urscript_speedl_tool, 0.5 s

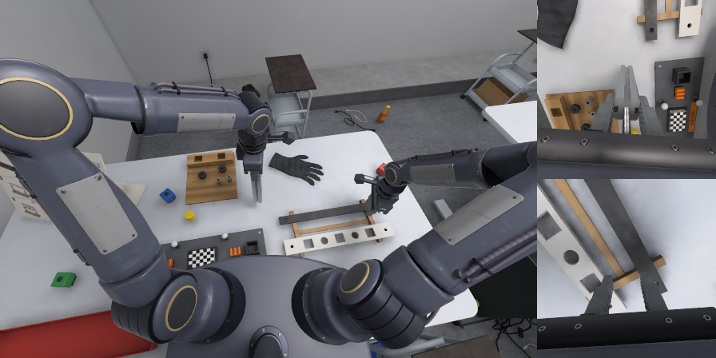R 357 699 318, 0 100 0, 26 0 97, 36. L -38 531 355, 0 100 1, -3 0 -100, 29. Base. Head 0 58. Camera 786, 0 85 53, 100 0 0

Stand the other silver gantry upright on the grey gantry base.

speedl(in_tool([-0.001, 0.000, 0.000, 0.00, 0.00, 0.00]), a=5) # right
rq_move(171) # right
speedl(in_tool([0.116, 0.148, -0.006, -0.01, 0.00, 0.11]), a=5) # left
rq_move(219) # left
set_base([0.000, 0.000, 0.000])
set_head([0.00, 0.00])
